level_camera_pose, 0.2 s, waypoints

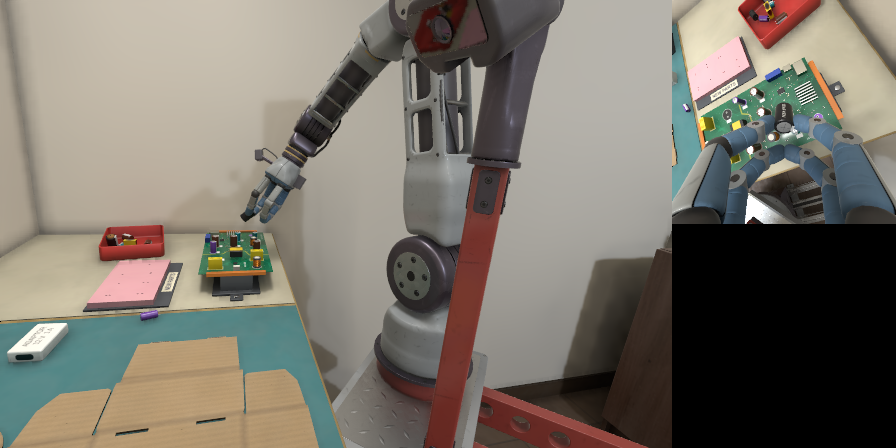R -171 221 842, -47 86 -20, 10 28 95, 15, tips 18 -15 146, 18 16 146, -18 6 143, -18 -5 143. Base. Camera 1129, 2 26 96, 100 -8 0
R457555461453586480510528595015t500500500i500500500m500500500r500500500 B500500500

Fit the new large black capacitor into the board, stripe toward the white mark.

R454555451470592476534534588001t500517492i500475488m500485492r500514492
